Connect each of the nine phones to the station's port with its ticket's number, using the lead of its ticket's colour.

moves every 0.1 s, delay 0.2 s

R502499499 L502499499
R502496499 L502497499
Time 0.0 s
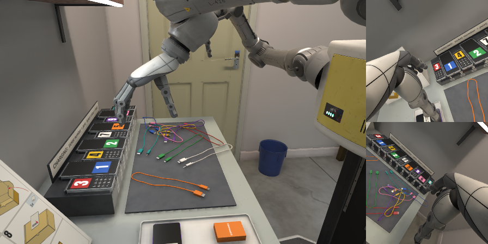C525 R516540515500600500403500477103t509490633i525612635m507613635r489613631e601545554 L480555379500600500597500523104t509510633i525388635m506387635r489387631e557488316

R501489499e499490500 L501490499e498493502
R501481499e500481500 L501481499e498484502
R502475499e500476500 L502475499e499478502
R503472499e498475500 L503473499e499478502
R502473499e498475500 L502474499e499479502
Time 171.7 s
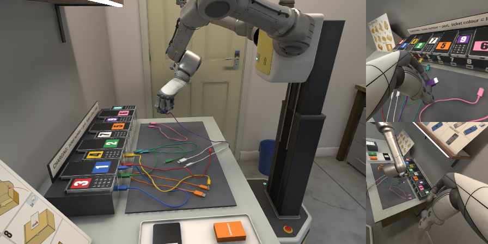C525 R506493571513598488429500430012t516531622i518571624m507547580r489544571e538498657 L480593474486599507556502582002t518462622i520437624m507452568r489453560e522488429

L468531518498472497500
L472531516498476498500
L478532512499482498500
L488527505500490500500
L497520500500496501500
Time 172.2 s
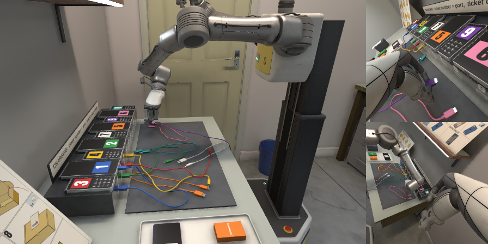C525 R506493571513598488429500430012t516531622i518571624m507547580r489544571e538498657 L463610484492600496509505599002t518462622i520437624m507452568r489453560e509511454

L500510497
hold
hold
hold
hold
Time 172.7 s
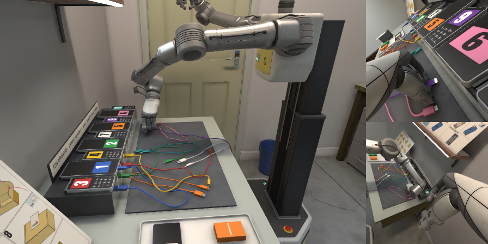C525 R506493571513598488429500430012t516531622i518571624m507547580r489544571e538498657 L460620485493600495500505600002t518462622i520437624m507452568r489453560e509521461

L501499499
R502499498
L501499497
hold
hold
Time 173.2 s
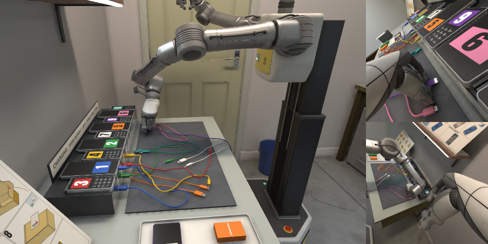C525 R506493571513598488429500430012t516531622i518571624m507547580r489544571e538498657 L460620485493600495500505600002t518462622i520437624m507452568r489453560e509521461

hold
Lt503485494i501514493
Lt500497499i500503499
Lt500501500i501500500
Li501499500
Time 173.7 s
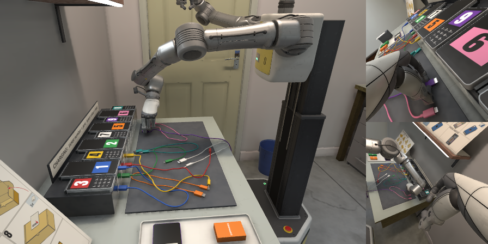C525 R506493571513598488429500430012t516531622i518571624m507547580r489544571e538498657 L459620485493600495500505600002t518462622i519437624m507452568r489453560e509521460

L501500499t500501500
Li500499500
Lt500501500
Li500499499
Li500499499
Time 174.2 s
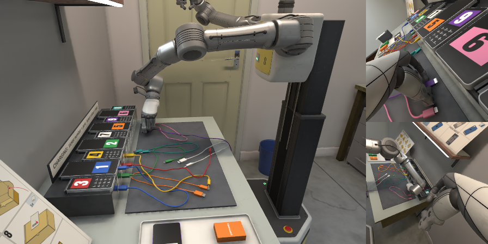C525 R506493571513598488429500430012t516531622i518571624m507547580r489544571e538498657 L459620485493600495500505600006t517465622i520434625m507452568r489453560e509521460

L502501499
Lm500501503r500501503
L502501499i499500500m500501506r500501505
Lm500500506r500501505
Lm500500504r500502504
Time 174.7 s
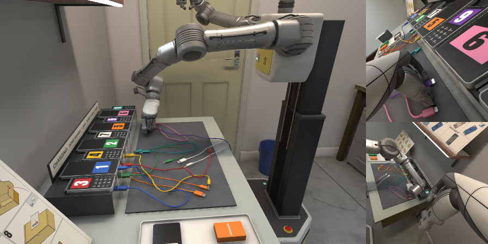C525 R506493571513598488429500430012t516531622i518571624m507547580r489544571e538498657 L460620485493600495500505600007t517465622i520433624m507452569r489453561e509521460

L501500499
Lt501498500i500503500m499500506r500502506
Lt501496500i500505500
L501501499i500505500
Lt500498499i500503498m500500501
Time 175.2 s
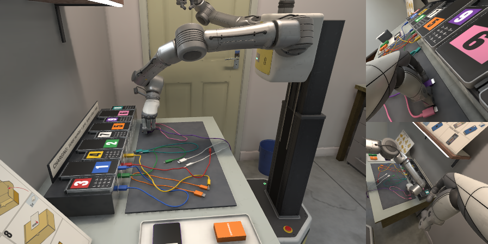C525 R506493571513598488429500430012t516531622i518571624m507547580r489544571e538498657 L460620485493600495500505600006t517465622i519433624m507453576r489456568e509521460

L501500500t501489496i502511494m500500498r500499498
L501496500t502481492i504519489m500500496r500500497
L501490499t502477490i504522487r500500497
L502485499t502478490i504521488m500500497r500500497
L502485499t502477490m500500497r500500497
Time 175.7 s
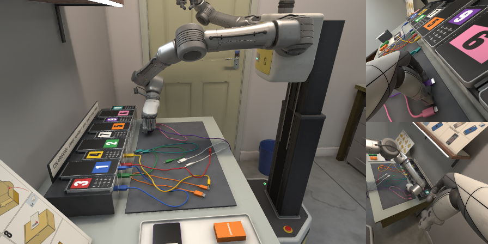C525 R506493571513598488429500430012t516531622i518571624m507547580r489544571e538498657 L460620485493600495500505600002t518463622i519436623m507453578r489456570e509521460

L501491499t502478490m500500497r500500497
Lt502478490m500500497r500500497
L501499499t502478490m500500497r500499497
L501499499t502478490m500500497r500499497
L501499502500499500500t502478490m500500497r500499497
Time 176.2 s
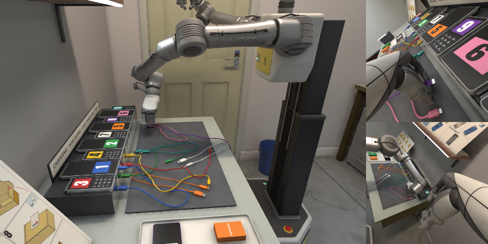C525 R506493571513598488429500430012t516531622i518571624m507547580r489544571e538498657 L460615485493600495500505600002t518462621i520436623m507453573r489456565e509518459

L500499510501497500500t502478490m500499497
L499499519501494500500t503478490r500499498
L498499524501492500500t503478490
L497499525501492501500t503478490r500498499
L497499525502492501500t503478490
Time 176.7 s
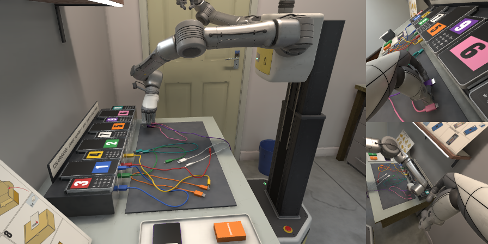C525 R506493571513598488429500430012t516531622i518571624m507547580r489544571e538498657 L459615489494600495495504600002t518462621i520436623m507452568r489455561e508519463

L496500521501493501500t503478490
L493502513501495501500t503478490
L493503506t503478490
L496502501t503478490
Lt503477490
